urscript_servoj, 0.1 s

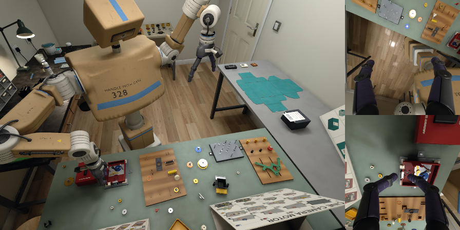R joints 95 46 -117 125 -69 -10 9, 292 -294 105, -1 1 -100, -92 39 1, 21, tips 0 -19 146, 0 19 146. L joints 165 28 -129 106 -84 61 -123, 298 282 478, 0 0 -100, 0 -100 0, 126, tips 0 75 146, 0 -74 147. Torso joints 587. Base. Camera 767 -220 888, -58 40 -71, 58 81 -1
servoj([1.6618, 0.8079, -2.0354, 2.1736, -1.1972, -0.1685, 0.1499]) # right
rq_move(212) # right
set_thumb([0.000, -0.019, 0.146]) # right
set_index([0.000, 0.019, 0.146]) # right
servoj([2.8808, 0.4886, -2.2496, 1.8422, -1.4691, 1.0564, -2.1444]) # left
rq_move(0) # left
set_thumb([0.000, 0.075, 0.146]) # left
set_index([0.000, -0.074, 0.147]) # left
set_torso([0.587])
set_base([0.000, 0.000, 0.0000])

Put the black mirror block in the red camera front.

servoj([1.6630, 0.8265, -2.0374, 2.1656, -1.1986, -0.1607, 0.1458]) # right
rq_move(209) # right
set_thumb([0.000, -0.021, 0.146]) # right
set_index([0.000, 0.021, 0.146]) # right
servoj([2.8815, 0.4889, -2.2488, 1.8432, -1.4692, 1.0566, -2.1434]) # left
